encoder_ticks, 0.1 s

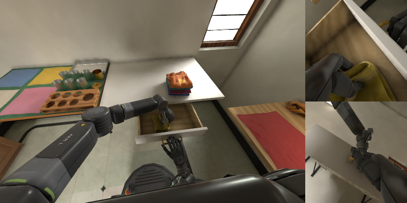R joints -13 32 -54 84 -129 -70 146, 287 -143 711, 91 20 -35, 34 8 94, 0, tips 64 95 80, 23 80 105, 5 84 111, -13 78 106, -32 69 91. L joints 65 -6 -92 60 75 -58 -24, 414 -149 738, 0 27 -96, 0 96 27, 7, tips 17 -33 125, 22 -56 127, 5 -54 127, -13 -48 123, -28 -49 110. Torso joints 295. Base. Head -8 48. Camera 87 -12 1381, 63 -9 -77, -14 -99 0
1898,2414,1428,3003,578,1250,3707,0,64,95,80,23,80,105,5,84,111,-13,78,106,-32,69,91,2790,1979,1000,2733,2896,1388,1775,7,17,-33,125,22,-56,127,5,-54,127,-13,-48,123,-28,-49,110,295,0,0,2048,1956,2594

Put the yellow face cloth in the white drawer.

1896,2410,1428,2997,578,1241,3710,0,64,95,80,23,80,105,5,85,111,-13,78,106,-32,67,91,2789,1978,1000,2732,2895,1390,1776,0,20,-71,107,19,-34,117,5,-44,121,-13,-53,123,-30,-54,111,295,0,0,2048,1956,2594
